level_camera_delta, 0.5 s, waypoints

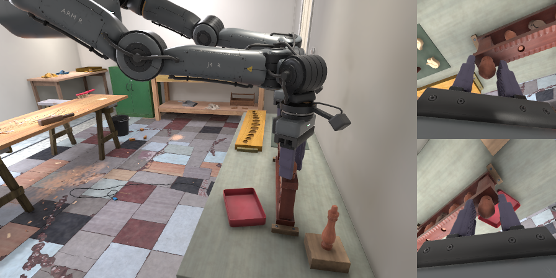R 180 275 483, 0 100 0, -66 0 -75, 40. L 256 275 784, 0 100 0, -73 0 -68, 40. Base. Camera 1123, -1 38 92, 100 3 0

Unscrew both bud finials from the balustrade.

R500500500500500500460 L500500499500500500460 B500500500
